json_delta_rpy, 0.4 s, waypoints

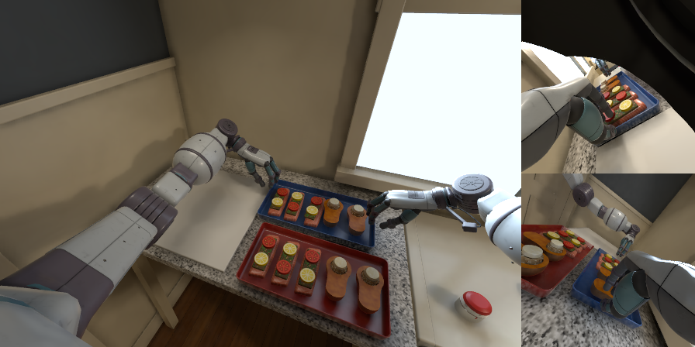R 741 -133 970, 1 34 -94, 0 94 34, 18, tips 22 39 153, 30 78 155, 5 77 155. L 787 278 974, 0 -33 -94, 1 94 -33, 18, tips 22 -39 153, 30 -77 154, 6 -77 155. Base. Head 22 37. Camera 119 33 1555, 74 30 -60, 38 -93 0

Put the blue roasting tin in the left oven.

{"right": {"position": {"x": 5.3, "y": -3.8, "z": -44.0}, "thumb": {"thumb_x": -0.2, "thumb_y": 0.5, "thumb_z": 0.0}, "index": {"index_x": 0.0, "index_y": -1.0, "index_z": 0.0}, "middle": {"middle_x": 0.0, "middle_y": -1.1, "middle_z": -0.1}}, "left": {"thumb": {"thumb_x": 0.3, "thumb_y": 0.0, "thumb_z": -0.8}, "index": {"index_x": 0.0, "index_y": -0.2, "index_z": 0.0}, "middle": {"middle_x": 0.3, "middle_y": 0.2, "middle_z": 0.3}}}
